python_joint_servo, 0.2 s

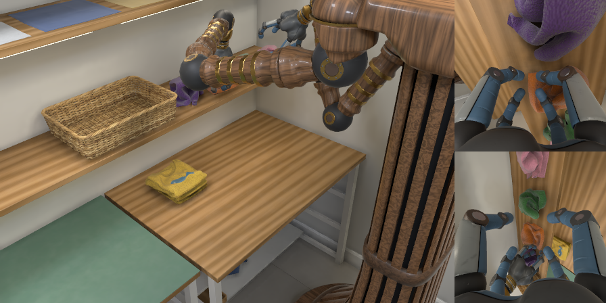R joints -29 25 38 138 -6 -110 -152, 683 -270 570, 74 0 -67, -47 71 -52, 100, tips 0 -60 179, 60 0 179, 0 59 179, -60 0 179. L joints 15 73 -80 80 62 -91 -87, 793 -34 423, 19 0 -98, 84 51 16, 40, tips 0 30 178, 31 0 179, 0 -30 178, -30 0 179. Torso joints 580. Base. Camera -408 1125 1196, 59 -59 -55, -72 -69 -3
right.servo_j([-0.514, 0.440, 0.662, 2.401, -0.109, -1.914, -2.657])
right.gripper.move(0.100)
right.move_thumb(0.000, -0.060, 0.179)
right.move_index(0.060, 0.000, 0.179)
right.move_middle(0.000, 0.059, 0.179)
right.move_ring(-0.060, 0.000, 0.179)
left.servo_j([0.260, 1.277, -1.404, 1.388, 1.078, -1.585, -1.525])
left.gripper.move(0.040)
left.move_thumb(0.000, 0.030, 0.178)
left.move_index(0.031, 0.000, 0.179)
left.move_middle(0.000, -0.030, 0.178)
left.move_ring(-0.030, 0.000, 0.179)
torso.move(0.580)
base.move(0.000, 0.000, 0.000)

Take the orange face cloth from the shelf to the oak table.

right.servo_j([-0.514, 0.440, 0.662, 2.402, -0.108, -1.915, -2.658])
left.servo_j([0.216, 1.281, -1.378, 1.275, 1.129, -1.592, -1.581])
left.gripper.move(0.041)
